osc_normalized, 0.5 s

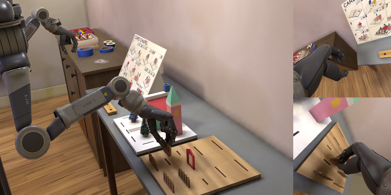R 486 -370 69, 0 -46 -89, 100 0 0, 0, tips 15 39 124, 24 53 125, 6 54 125, -10 42 57, -22 41 52. L 333 471 223, 0 1 -100, -91 -42 0, 28, tips 15 -25 124, 24 -68 125, 6 -68 125, -10 -40 66, -21 -39 59. Base. Camera 136 -1258 635, 30 87 -39, 93 -36 -9

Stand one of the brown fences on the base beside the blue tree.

[-0.176, 0.392, 0.315, 0.018, -0.003, 0.406, 1.00, 0.000, 0.000, 0.000, 0.000, 0.000, 0.000, 0.000, 0.000, 0.000, 0.000, 0.000, 0.000, 0.000, 0.000, 0.000, 0.000, 0.000, 0.000, 0.000, 0.000, 0.000, 0.43, 0.000, 0.000, 0.000, 0.000, 0.000, 0.000, 0.000, 0.000, 0.000, 0.000, 0.000, 0.000, 0.000, 0.000, 0.000, 0.000, 0.000, 0.000]
